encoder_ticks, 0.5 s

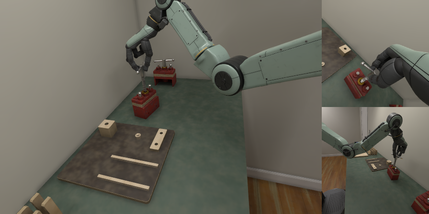R joints 33 53 79 26 -102 -33, 726 -301 1043, 2 -1 -100, 98 22 2, 12, tips 20 39 148, 31 68 150, 8 71 150, -13 52 68. Torso joints 567. Base. Camera 398 342 1302, 31 -78 -54, -94 -32 -9
2426,2656,2943,2346,891,1667,12,20,39,148,31,68,150,8,71,150,-13,52,68,567,0,0,2048

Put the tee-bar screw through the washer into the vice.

2427,2641,2943,2348,907,1654,0,20,56,143,29,61,146,7,61,145,-13,52,68,567,0,0,2048
